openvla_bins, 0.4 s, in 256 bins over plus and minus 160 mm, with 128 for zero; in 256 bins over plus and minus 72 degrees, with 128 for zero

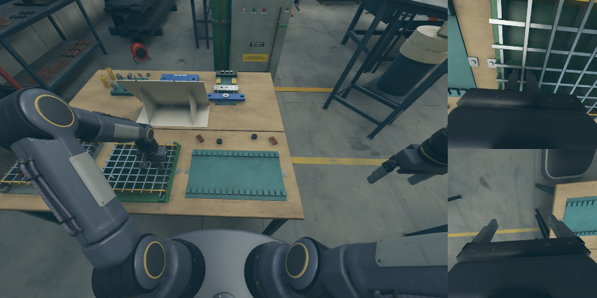R 497 90 511, 0 60 80, -100 -2 2, 110. L -295 76 793, 0 60 80, -100 -3 2, 17. Base. Camera 722, 0 -60 -80

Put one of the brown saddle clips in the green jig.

128 128 128 128 128 128 255 142 95 111 128 135 137 132 128 128 128
